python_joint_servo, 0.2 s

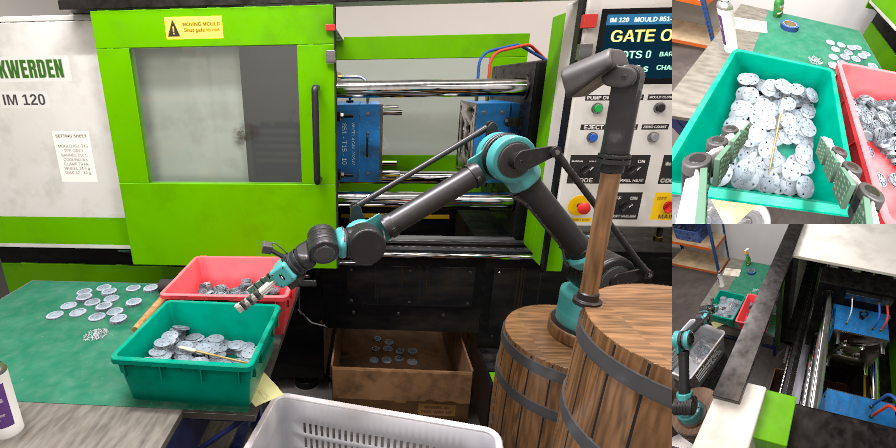R joints -103 43 119 -19 41 -155, 59 895 231, 5 79 -62, 100 -6 0, 81. Camera -918 583 756, 95 8 -31, 8 -100 -1
arm.servo_j([-1.790, 0.758, 2.081, -0.340, 0.711, -2.702])
arm.gripper.move(0.081)

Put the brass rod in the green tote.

finish()
